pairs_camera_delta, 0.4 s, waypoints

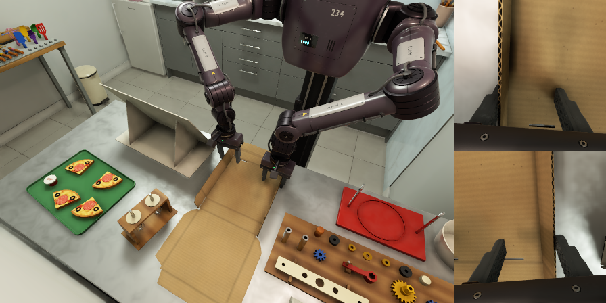R 11 23 932, 12 72 69, -88 -25 41, 61. L 175 113 902, -2 67 74, -89 -35 29, 60. Base. Camera 750, 0 -68 -73

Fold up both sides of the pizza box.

R: position x=+25 y=+11 z=-10 rotation rx=-4.8 ry=+6.7 rz=-6.2 grip=-1 | L: position x=+0 y=+4 z=+5 rotation rx=-0.1 ry=+0.4 rz=-0.5 grip=-1 | base forward=+0 left=+0 turn_left=+0.0
